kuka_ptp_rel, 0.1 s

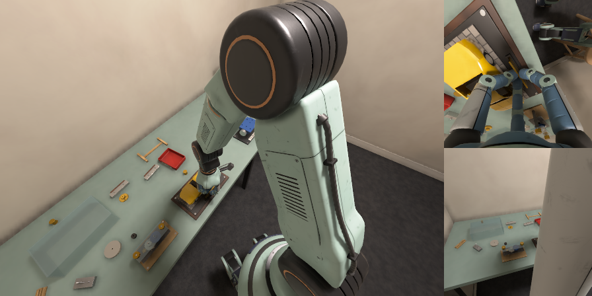R joints -15 22 130 7 24 -142, 313 114 47, -8 7 -99, -87 49 11, 2, tips 0 -9 147, 10 5 148, -6 2 147. Torso joints 275. Base. Camera 40 179 697, 55 -25 -80, -41 -91 0

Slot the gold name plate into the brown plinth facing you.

PTP_REL {A1 -0.40, A2 -0.11, A3 0.29, A4 -1.61, A5 -0.67, A6 1.86}
GRIP(0.0)
